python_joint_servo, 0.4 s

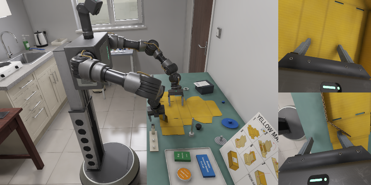R joints 84 27 -122 107 -42 -15 71, 454 -138 43, 7 26 -96, 100 2 8, 80. L joints 79 12 -128 60 -22 24 64, 610 69 18, 1 -51 -86, -100 -2 0, 88. Torso joints 809. Base. Camera 430 -1123 829, -8 86 -50, 100 5 -7
right.servo_j([1.461, 0.476, -2.122, 1.874, -0.733, -0.265, 1.245])
right.gripper.move(0.080)
left.servo_j([1.386, 0.208, -2.226, 1.055, -0.390, 0.424, 1.124])
left.gripper.move(0.088)
torso.move(0.809)
base.move(0.000, 0.000, 0.000)

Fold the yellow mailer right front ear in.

right.servo_j([1.456, 0.299, -2.054, 1.748, -0.821, -0.144, 1.364])
left.servo_j([1.361, 0.192, -2.236, 1.030, -0.386, 0.422, 1.116])
left.gripper.move(0.090)
